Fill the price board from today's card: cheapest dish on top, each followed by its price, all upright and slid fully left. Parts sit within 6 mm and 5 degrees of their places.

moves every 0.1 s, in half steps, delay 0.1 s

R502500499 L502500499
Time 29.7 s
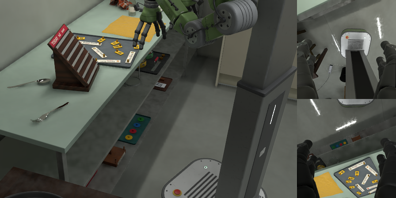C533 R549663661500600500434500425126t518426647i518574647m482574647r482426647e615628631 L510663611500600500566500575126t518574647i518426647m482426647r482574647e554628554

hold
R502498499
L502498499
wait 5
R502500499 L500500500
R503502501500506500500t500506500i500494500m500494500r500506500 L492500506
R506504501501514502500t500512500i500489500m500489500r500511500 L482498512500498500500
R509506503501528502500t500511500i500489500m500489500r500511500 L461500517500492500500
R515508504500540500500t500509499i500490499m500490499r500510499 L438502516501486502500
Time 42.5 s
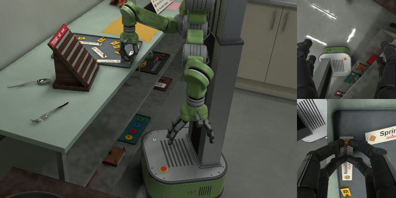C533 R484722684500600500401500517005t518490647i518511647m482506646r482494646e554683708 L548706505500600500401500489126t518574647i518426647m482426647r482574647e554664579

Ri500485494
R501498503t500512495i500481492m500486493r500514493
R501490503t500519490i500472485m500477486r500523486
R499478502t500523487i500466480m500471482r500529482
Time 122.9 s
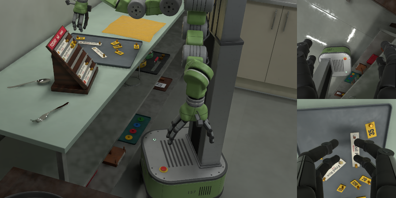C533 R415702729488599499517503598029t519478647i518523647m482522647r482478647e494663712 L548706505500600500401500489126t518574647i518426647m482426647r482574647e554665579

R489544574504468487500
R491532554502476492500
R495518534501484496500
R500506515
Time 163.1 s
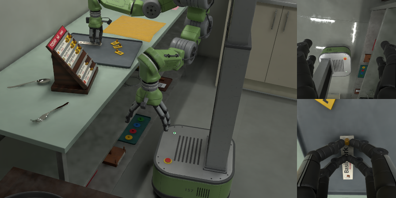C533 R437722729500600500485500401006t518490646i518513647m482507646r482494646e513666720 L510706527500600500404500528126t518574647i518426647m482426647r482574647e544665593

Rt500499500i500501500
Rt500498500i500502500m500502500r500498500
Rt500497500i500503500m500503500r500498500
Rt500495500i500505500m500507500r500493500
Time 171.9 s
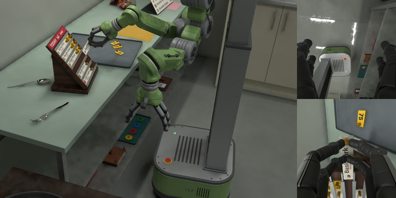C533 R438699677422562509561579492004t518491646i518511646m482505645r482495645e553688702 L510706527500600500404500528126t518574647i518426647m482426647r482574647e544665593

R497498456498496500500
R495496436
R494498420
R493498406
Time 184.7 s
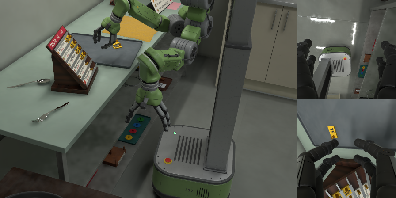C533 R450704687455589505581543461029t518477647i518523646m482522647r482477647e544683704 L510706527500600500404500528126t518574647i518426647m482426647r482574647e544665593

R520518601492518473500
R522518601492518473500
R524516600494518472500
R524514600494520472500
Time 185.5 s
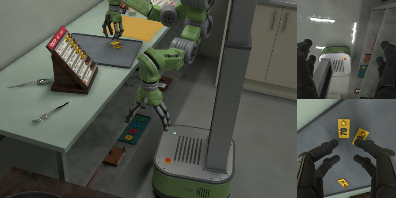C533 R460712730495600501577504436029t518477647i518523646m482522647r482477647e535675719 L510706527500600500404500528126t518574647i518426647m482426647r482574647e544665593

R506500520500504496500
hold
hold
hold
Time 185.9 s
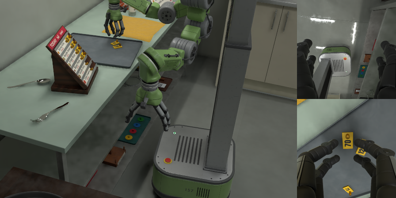C533 R461713735500600500574500433029t518477647i518523646m482522647r482477647e534673721 L510706527500600500404500528126t518574647i518426647m482426647r482574647e544665593

hold
hold
R502502500
hold
hold
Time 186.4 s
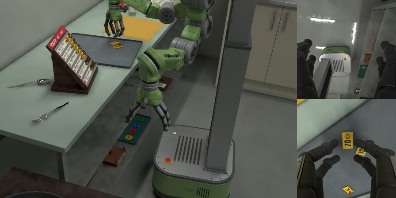C533 R461713735500600500574500433029t518477647i518523646m482522647r482477647e534673721 L510706527500600500404500528126t518574647i518426647m482426647r482574647e544665593

hold
R502510500t500506500i500495500m500495500r500506500
R502522500500498500500
R504528502t500506500i500495500m500495500r500506500
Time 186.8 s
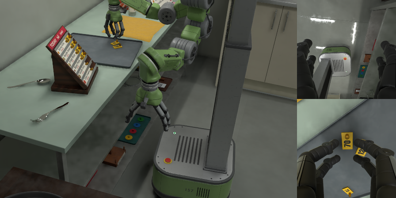C533 R461715735500600500575500433024t518480647i518520647m482520647r482480647e534674721 L510706527500600500404500528126t518574647i518426647m482426647r482574647e544665593

R504530500t500506500i500495500m500495500r500506500
R502526500t500505500i500495500m500495500r500506500
R502518502t500506500i500495500m500495500r500506500
R502508502t500505500i500495500m500495500r500506500
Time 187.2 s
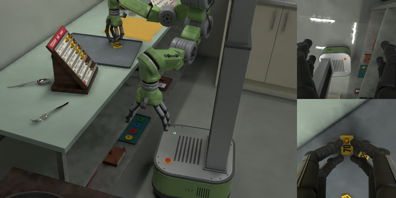C533 R461721734500600500575500434011t518488647i518515647m482514647r482487647e535677720 L510706527500600500404500528126t518574647i518426647m482426647r482574647e544665593

Rt500505500i500495500m500495500r500506500
Rt500500499i500500499m500495500r500506500
Ri500500499m500495500
Rt500500499m500495500
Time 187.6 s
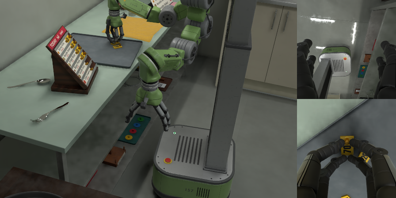C533 R461722735500600500575500434008t518489647i518514647m482509647r482494647e535677720 L510706527500600500404500528126t518574647i518426647m482426647r482574647e544665593

Rt500506498i500493498m500495497r500505497
Rt500509497i500488496m500491495r500511494
Rt500511496i500485494m500488493r500514492
Ri500485494
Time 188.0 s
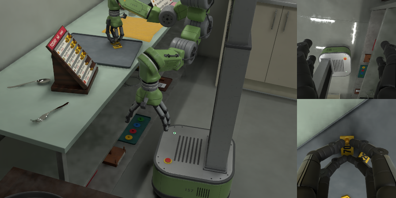C533 R461722735500600500575500434005t518491646i518513646m482507646r482495646e535677720 L510706527500600500404500528126t518574647i518426647m482426647r482574647e544665593

hold
Rr500512494
hold
Rt500507497i500489496m500491496r500509496
Rt500502499i500496499m500497499r500503499
Rt500499500i500501500m500501500r500499500
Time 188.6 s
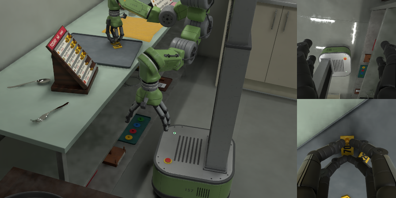C533 R461722735500600500575500434005t518491647i518513647m482507646r482496646e535677720 L510706527500600500404500528126t518574647i518426647m482426647r482574647e544665593

Rt500499500i500501500m500501500r500499500
Rt500498500i500502500m500502500r500498500
Rt500498500i500502500m500502500
Rt500495500i500505500m500506500r500493500
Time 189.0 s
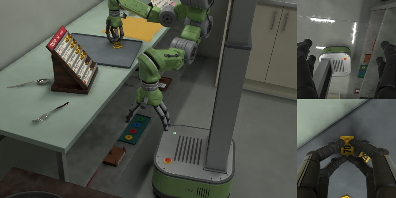C533 R461722735500600500575500434010t518489647i518515647m482509646r482493646e535677720 L510706527500600500404500528126t518574647i518426647m482426647r482574647e544665593

Rt500495500m500506500r500491500
Ri500502500m500505500r500492500
Ri500499499m500503500
hold
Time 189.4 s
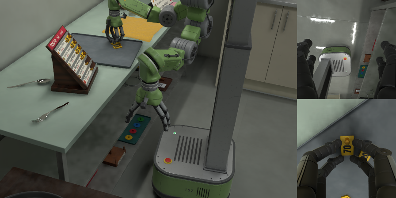C533 R461722735500600500575500434019t518484647i518519647m482515646r482486646e535677720 L510706527500600500404500528126t518574647i518426647m482426647r482574647e544665593

Ri500498500r500499500
hold
hold
R504500504
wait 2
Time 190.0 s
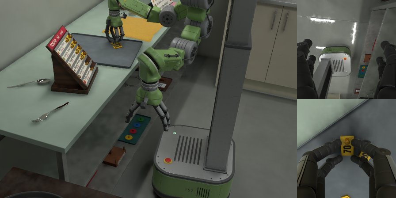C533 R462722735500600500575500434017t518484647i518517647m482516646r482484646e535677721 L510706527500600500404500528126t518574647i518426647m482426647r482574647e544665593

hold
Rt500506500i500495500m500496500r500505500
hold
Rt500506500i500495500m500496500r500505500
Rt500506500i500494500m500496500r500505500
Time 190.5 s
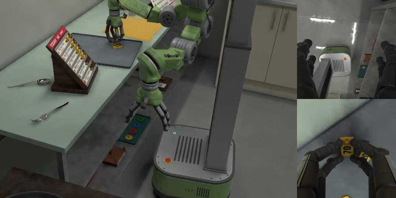C533 R462722735500600500575500434009t518488647i518513647m482514646r482487647e535678721 L510706527500600500404500528126t518574647i518426647m482426647r482574647e544665593

Rt500501499i500499499m500496500r500505500
Rt500500499m500496500r500505500
Rm500496500r500505500
Ri500499500m500496500
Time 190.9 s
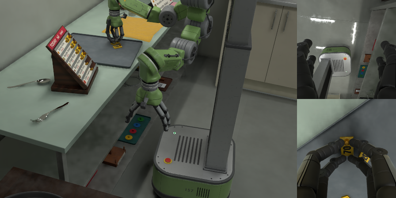C533 R462722735500600500575500434008t518489647i518513647m482509646r482492647e535677721 L510706527500600500404500528126t518574647i518426647m482426647r482574647e544665593

Ri500499500m500499500r500501500
Rt500505498i500493498m500495498r500506497
Rt500508497i500488495m500490495r500511494
Rt500507497i500490496m500491496r500509495
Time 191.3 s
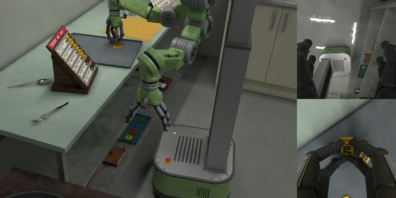C533 R462722735500600500575500434006t518490646i518512647m482507647r482495647e535678721 L510706527500600500404500528126t518574647i518426647m482426647r482574647e544665593

Rt500507497i500490496m500491496r500509496
hold
Rr500509496
Rm500491496r500510496
Rt500507497i500489495r500510495
Rm500490495
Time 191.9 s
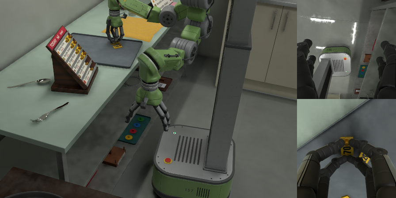C533 R462722735500600500575500434005t518490646i518512646m482507646r482495646e535678721 L510706527500600500404500528126t518574647i518426647m482426647r482574647e544665593

Rt500508497
Rr500511495
hold
Ri500488495m500489495
hold
R502492498502498502500t500511495i500484493m500485493r500515492
R502480494503494508500t500512494i500483492m500484492r500516491
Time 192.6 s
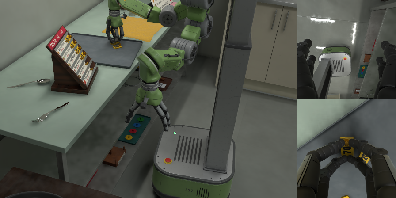C533 R462722735500600500575500434005t518490646i518511646m482507646r482495646e535678721 L510706527500600500404500528126t518574647i518426647m482426647r482574647e544665593

R501464482505488518500i500482492r500517491
R501450460510482527500m500483492
R497446436513478535500
R489456415511476539500
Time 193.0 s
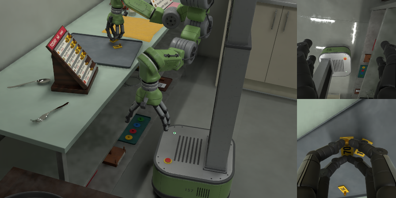C533 R461715730487599504580513441004t518491646i518511646m482507646r482496646e541679718 L510706527500600500404500528126t518574647i518426647m482426647r482574647e544665593

R484472403511476537500
R484482397511478533500
R484488397511480531500
R486490397512482531500
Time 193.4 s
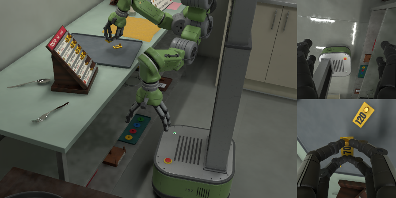C533 R457707710459591509581540458004t518491646i518511646m482506646r482496646e551685710 L510706527500600500404500528126t518574647i518426647m482426647r482574647e544665593

R486490397513484533500
R486488395513484533500
R486488397514484531500
R484488397517484533500
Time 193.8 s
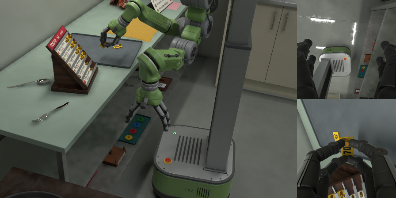C533 R453705687438578511573562473004t518491646i518511646m482506646r482496646e557688705 L510706527500600500404500528126t518574647i518426647m482426647r482574647e544665593

R480490401517486533500
R477494412516488529500
R478498429514490523500
R484500455511492515500
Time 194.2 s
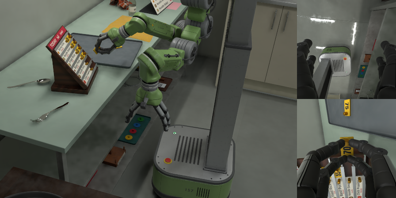C533 R448702665421560513559580489004t518491646i518511646m482506646r482496646e557689699 L510706527500600500404500528126t518574647i518426647m482426647r482574647e544665593

R490502479507496509500
R498500494
hold
hold
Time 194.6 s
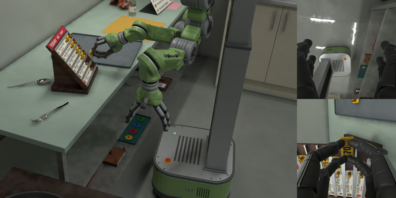C533 R445702658416553514553585496004t518491646i518511646m482506646r482496646e555689697 L510706527500600500404500528126t518574647i518426647m482426647r482574647e544665593

hold
hold
R498500502500502500500
R496504502498504500500
R496506500498506500500
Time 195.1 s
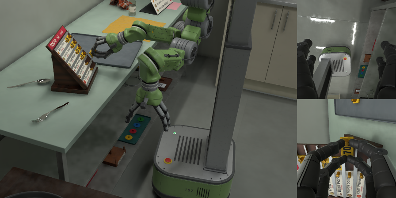C533 R444703658416553514553585495004t518491646i518511646m482506646r482496646e555689697 L510706527500600500404500528126t518574647i518426647m482426647r482574647e544665593

R496506500498506502500
R494506500
R494506500
R496504502500500498500
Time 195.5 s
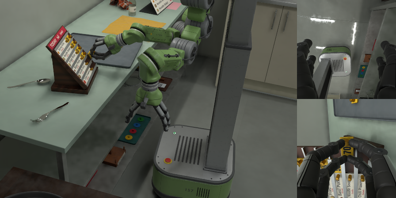C533 R443704658416552516552585493004t518491646i518511646m482506646r482496646e554689695 L510706527500600500404500528126t518574647i518426647m482426647r482574647e544665593

R500504502
R504504500500500498500
R504504500500500498500
R500500498498498494500
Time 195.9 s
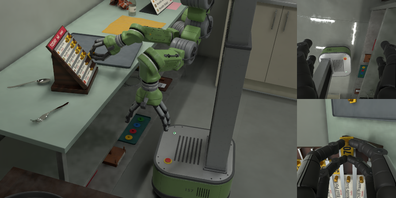C533 R443706658417554516553584493004t518491646i518511646m482506646r482496646e553689695 L510706527500600500404500528126t518574647i518426647m482426647r482574647e544665593

R496498498497498490500
R494498496497498488500
R494496496495498490500
R495496490
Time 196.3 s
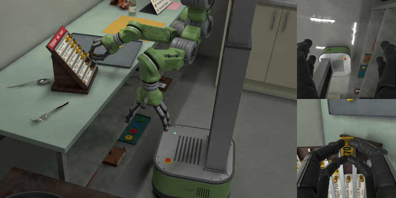C533 R441706657421560514559580492004t518491646i518511646m482506646r482496646e551687694 L510706527500600500404500528126t518574647i518426647m482426647r482574647e544665593

R499498482498500498500
R500498470498498498500
R499496462496494500500
R501498458
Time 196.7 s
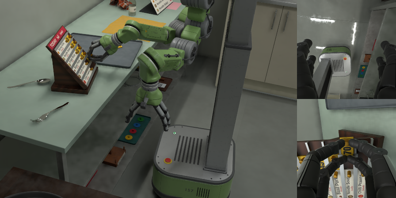C533 R441706652422561512561579491004t518491646i518511646m482506646r482496646e548686692 L510706527500600500404500528126t518574647i518426647m482426647r482574647e544665593

R499498460
R500498472
R501498484
hold
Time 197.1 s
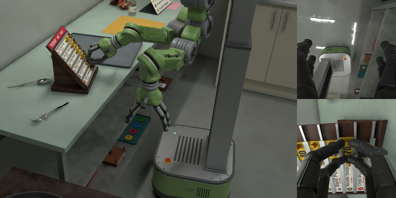C533 R440706644422561510561579491004t518491646i518511646m482506646r482496646e546684687 L510706527500600500404500528126t518574647i518426647m482426647r482574647e544665593

R502496500
hold
hold
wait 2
R504496502
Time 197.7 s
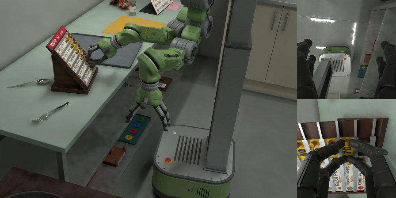C533 R440706644422561510561579491004t518491646i518511646m482506646r482496646e546684687 L510706527500600500404500528126t518574647i518426647m482426647r482574647e544665593

hold
hold
Rt500508497i500486494m500487494r500513494
R504494502t500503499i500495498m500496498r500504498
R506494502t500499500i500501500m500501500r500499500
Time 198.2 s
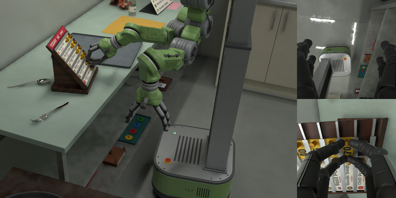C533 R440705644422561510561579491005t518490646i518512646m482507646r482495646e546684687 L510706527500600500404500528126t518574647i518426647m482426647r482574647e544665593

R506494502i500501500m500501500r500499500
R510492501t500498500i500501500m500502500r500499500
R512492503t500497500i500502500m500502500r500498500
R515492511496502496500t500494500i500505500m500507500r500493500
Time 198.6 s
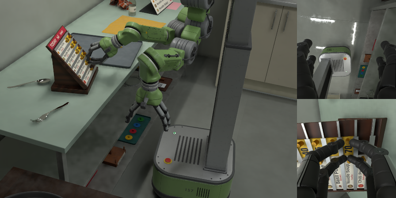C533 R441704644421561510560579491009t518489646i518513647m482509646r482493646e547684687 L510706527500600500404500528126t518574647i518426647m482426647r482574647e544665593

R520494526491506491500t500489500i500511500m500513500r500485500
R526494552485512485500t500491500i500508500r500486500
R534496576478518478500i500504500
R533500592474522472500i500501500
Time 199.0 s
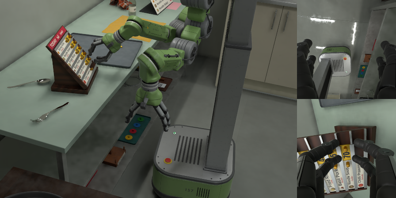C533 R446703652428568509566573480028t518478646i518522647m482520646r482480646e548685691 L510706527500600500404500528126t518574647i518426647m482426647r482574647e544665593

R528508600476524470500
R524512602477526468500
R522514603477528468500
R520516603480530470500
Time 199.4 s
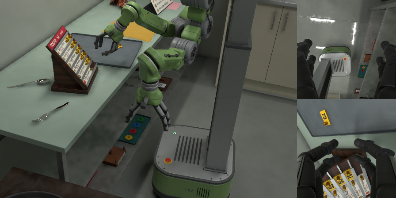C533 R452705673446584506574551456029t518477646i518523647m482522646r482478646e549685699 L510706527500600500404500528126t518574647i518426647m482426647r482574647e544665593

R520516605484530469500
R522512605485530467500
R524512604485530467500
R526512604488532469500
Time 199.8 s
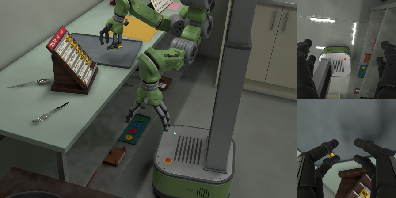C533 R458709698471596503570523432029t518477646i518523647m482522646r482478646e545683708 L510706527500600500404500528126t518574647i518426647m482426647r482574647e544665593

R526512602491532469500
R526510596493530468500
R523508588494528470500
R517506565496522480500
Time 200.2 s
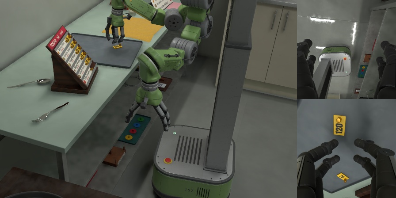C533 R464712718494600500556503417029t518477646i518523647m482522646r482478646e540677715 L510706527500600500404500528126t518574647i518426647m482426647r482574647e544665593

R511504541499514488500
R508502519e496482506 Le500502500
R505498508502502498500e498488502
Re498498500
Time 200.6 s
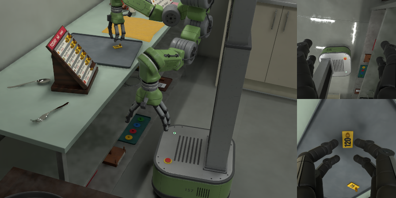C533 R465713724500600500550500414029t518477646i518523647m482522646r482478646e538675717 L510706527500600500404500528126t518574647i518426647m482426647r482574647e544665593

hold
R500500500t500502500i500497500m500498500r500502500
R502512500t500505500i500495500m500496500r500504500
R504524500i500495500
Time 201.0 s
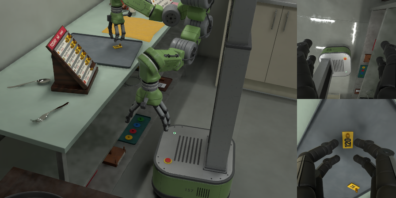C533 R465713724500600500550500413027t518478646i518521647m482521646r482479646e538675716 L510706527500600500404500528126t518574647i518426647m482426647r482574647e544665593

R506532500500502500500t500505500i500495500m500496500r500504500
R506534500t500505500i500495500m500496500r500504500
R504528500t500505500i500495500m500496500r500504500
R502518500t500505500i500495500m500496500r500504500
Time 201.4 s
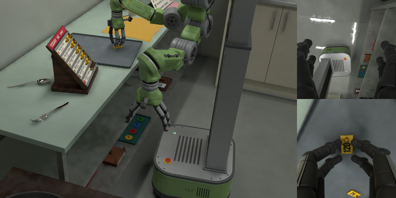C533 R466720723500600500549500413014t518485646i518515647m482516646r482483646e540678716 L510706527500600500404500528126t518574647i518426647m482426647r482574647e544665593

R502510502t500505500i500495500m500496500r500504500
R502502502t500505500i500495500m500496500r500504500
Rt500499500i500499499m500496500r500504500
Rm500496500r500504500
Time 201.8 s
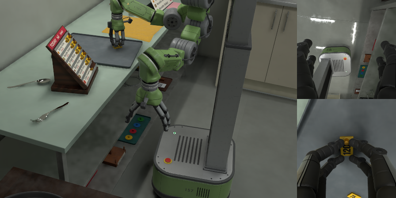C533 R466722723500600500549500413007t518489647i518512648m482512646r482488646e540679716 L510706527500600500404500528126t518574647i518426647m482426647r482574647e544665593

Rm500496500r500504500
Rm500496500r500504500
Rm500495500r500505500
Rt500502499i500498499m500498499r500502499
Rt500506498i500493498m500494497r500506497
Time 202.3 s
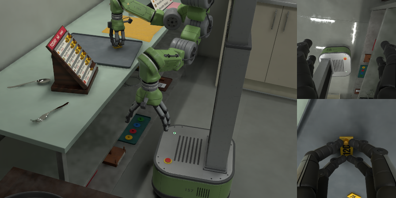C533 R466722723500600500549500413009t518487647i518512646m482507647r482493647e540679716 L510706527500600500404500528126t518574647i518426647m482426647r482574647e544665593

Rt500509496i500488495m500490494r500510494
Rt500509496i500487494m500489494r500511494
Rm500489495r500511495
Ri500487495
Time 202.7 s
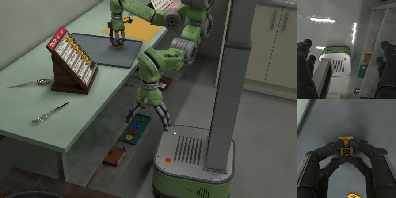C533 R466722723500600500549500413005t518489646i518511646m482506645r482494645e540679716 L510706527500600500404500528126t518574647i518426647m482426647r482574647e544665593

hold
hold
R502500500
hold
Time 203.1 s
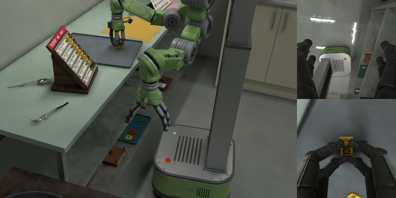C533 R466722723500600500549500413005t518489646i518510646m482506645r482494645e540680716 L510706527500600500404500528126t518574647i518426647m482426647r482574647e544665593

R500500502
hold
R502500502
R504492500500498502500t500511496i500484493m500486493r500514493
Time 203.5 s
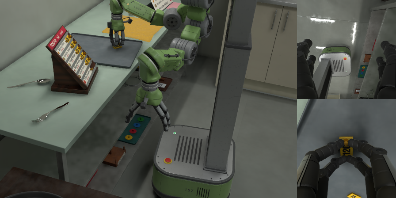C533 R466722723500600500549500413005t518489646i518510646m482506645r482494645e540680716 L510706527500600500404500528126t518574647i518426647m482426647r482574647e544665593

R504480496502494506500t500511495i500483492m500485492r500515492
R502464480505484516500t500512495
R499446458510470525500m500485492r500515492
R493446434513462533500
